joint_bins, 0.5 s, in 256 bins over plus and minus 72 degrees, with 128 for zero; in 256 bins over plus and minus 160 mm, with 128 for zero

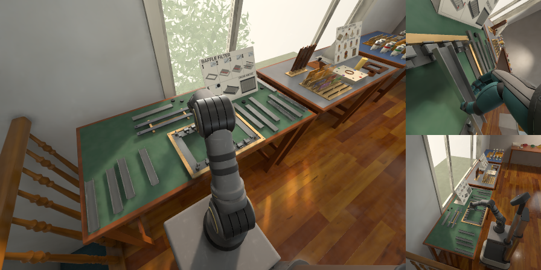R joints 11 31 -6 97 -44 62 85, 434 -230 67, -33 -3 -94, 11 -99 -1, 30, tips 14 18 105, 17 60 105, 3 60 105. Torso joints 483. Base. Camera 7 119 652, 56 -33 -76, -51 -86 0

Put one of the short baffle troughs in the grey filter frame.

128 132 128 127 129 128 131 47 127 127 128 128 128 128 128 128 128 128 128 128 128
